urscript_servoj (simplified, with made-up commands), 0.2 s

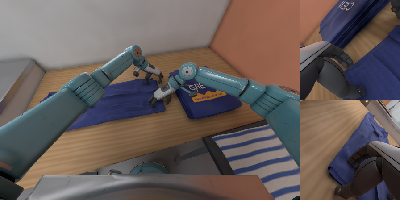R joints 77 33 -79 94 98 -62 -50, 466 -56 817, 0 1 -100, -21 98 1, 60, tips 15 9 125, 21 84 125, 4 84 125. L joints 79 -2 -58 35 80 -66 -54, 629 -21 816, 0 1 -100, -20 98 1, 60, tips 15 -9 124, 21 -84 125, 4 -84 125. Torso joints 233. Base. Head 0 55. Camera 170 0 1276, 58 0 -82, 0 -100 0
right: servoj([1.3445, 0.5762, -1.3770, 1.6372, 1.7043, -1.0898, -0.8791])
right: rq_move(96)
right: set_thumb([0.015, 0.009, 0.125])
right: set_index([0.021, 0.084, 0.125])
right: set_middle([0.004, 0.084, 0.125])
left: servoj([1.3858, -0.0334, -1.0144, 0.6126, 1.3989, -1.1437, -0.9411])
left: rq_move(97)
left: set_thumb([0.015, -0.009, 0.124])
left: set_index([0.021, -0.084, 0.125])
left: set_middle([0.004, -0.084, 0.125])
set_torso([0.233])
set_base([0.000, 0.000, 0.0000])
set_head([0.0014, 0.9587])

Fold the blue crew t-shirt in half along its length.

right: servoj([1.3461, 0.5710, -1.3828, 1.6319, 1.6982, -1.0942, -0.8749])
right: rq_move(118)
right: set_thumb([0.015, 0.013, 0.124])
right: set_index([0.021, 0.079, 0.125])
right: set_middle([0.004, 0.079, 0.125])
left: servoj([1.3801, -0.0338, -1.0105, 0.6058, 1.4030, -1.1376, -0.9503])
left: rq_move(124)
left: set_thumb([0.016, -0.015, 0.124])
left: set_index([0.021, -0.079, 0.125])
left: set_middle([0.004, -0.079, 0.125])
